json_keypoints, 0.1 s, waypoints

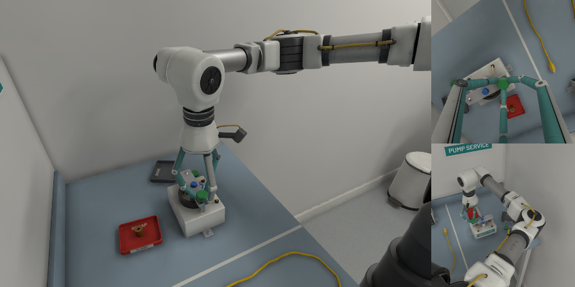R 499 101 117, 0 0 -100, 17 99 0, 22, tips 0 -18 199, 15 8 199, -14 10 199. Base. Camera 296 476 550, 34 -76 -56, -91 -41 0
{"arm": {"points": [498.3, 101.1, 237.4, 495.2, 80.1, 117.5, 502.1, 121.4, 117.4], "thumb": [0.0, -17.6, 198.8], "index": [15.2, 8.1, 199.3], "middle": [-14.4, 9.5, 199.2]}, "base": [0.0, 0.0, 0.000]}

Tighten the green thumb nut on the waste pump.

{"arm": {"points": [498.8, 100.3, 238.0, 496.6, 86.6, 118.0, 501.0, 114.4, 118.1], "thumb": [0.0, -5.3, 195.1], "index": [-3.5, 0.7, 192.3], "middle": [1.5, -0.7, 192.6]}, "base": [0.9, 0.3, 0.000]}
